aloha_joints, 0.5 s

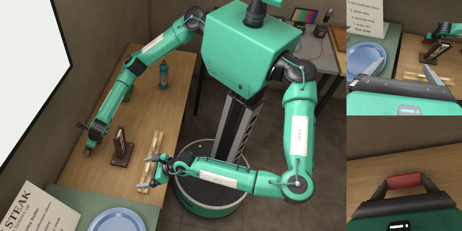R joints 38 33 -57 59 -151 65 84, 667 -416 18, 22 -32 -92, -80 -60 1, 89. L joints 68 36 -92 101 51 -30 -156, 635 15 276, 44 -63 -64, -82 -58 0, 110. Torso joints 840. Base. Camera 953 454 1281, -47 -44 -77, -72 69 5
[1.186, 0.633, -1.614, 1.755, 0.888, -0.526, -2.727, 1.00, 0.666, 0.578, -0.998, 1.035, -2.633, 1.130, 1.458, 0.81, 0.840, 0.000, 0.000, 0.000]

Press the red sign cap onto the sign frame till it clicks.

[1.186, 0.634, -1.614, 1.756, 0.887, -0.526, -2.727, 1.00, 0.681, 0.650, -0.980, 1.204, -2.607, 1.253, 1.476, 0.68, 0.840, 0.000, 0.000, 0.000]
